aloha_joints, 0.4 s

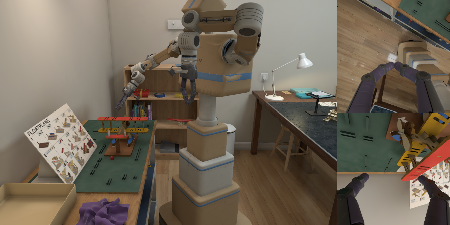R joints 26 64 -45 118 -39 -45 27, 440 -351 192, 65 6 -76, 17 96 22, 106, tips 0 -62 146, 0 61 147. L joints 130 46 -114 115 -84 26 -116, 347 321 387, 0 0 -100, 0 -100 0, 0, tips 0 9 145, 0 -5 146. Torso joints 607. Base. Camera 891 1156 667, -45 -84 -31, -88 48 -1
[2.264, 0.796, -1.989, 1.999, -1.469, 0.461, -2.016, 0.00, 0.000, 0.009, 0.145, 0.000, -0.005, 0.146, 0.454, 1.121, -0.787, 2.051, -0.684, -0.778, 0.478, 0.84, 0.000, -0.062, 0.146, 0.000, 0.061, 0.147, 0.607, 0.000, 0.000, 0.000]

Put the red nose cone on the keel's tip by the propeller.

[2.265, 0.798, -1.988, 2.001, -1.468, 0.462, -2.015, 0.00, 0.000, 0.006, 0.144, 0.000, -0.001, 0.144, 0.950, 0.855, -0.990, 1.952, -1.442, -0.680, 1.601, 0.84, 0.000, -0.061, 0.146, 0.000, 0.062, 0.147, 0.607, 0.000, 0.000, 0.000]
